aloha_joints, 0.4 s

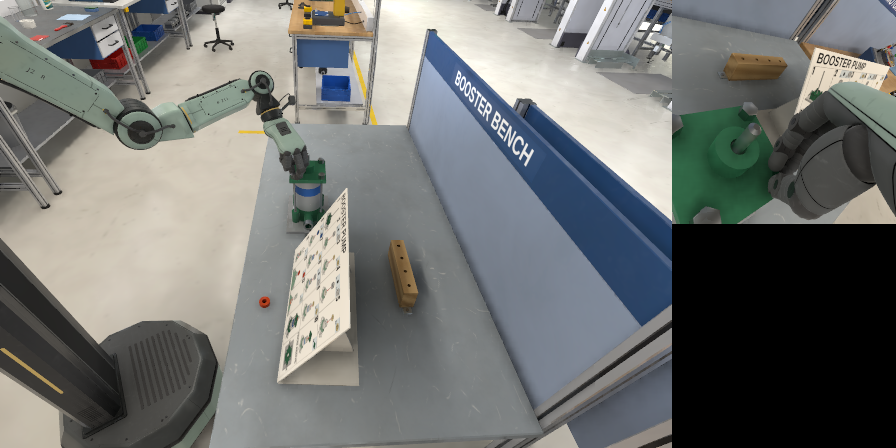R joints -6 33 67 -40 -98 84, 705 -72 215, 1 -5 -100, 9 -99 5, 6, tips 18 45 147, 29 64 146, 10 75 149, -13 49 71. Torso joints 841. Base. Camera 317 -859 808, 42 60 -68, 84 -54 4
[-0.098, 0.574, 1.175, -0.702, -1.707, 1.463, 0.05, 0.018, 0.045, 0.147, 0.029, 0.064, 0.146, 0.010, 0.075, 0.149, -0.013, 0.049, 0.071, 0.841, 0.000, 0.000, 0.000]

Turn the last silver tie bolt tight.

[-0.093, 0.675, 0.995, -0.696, -1.801, 1.694, 0.00, 0.025, 0.081, 0.128, 0.028, 0.056, 0.142, 0.007, 0.053, 0.138, -0.013, 0.050, 0.068, 0.841, 0.000, 0.000, 0.000]
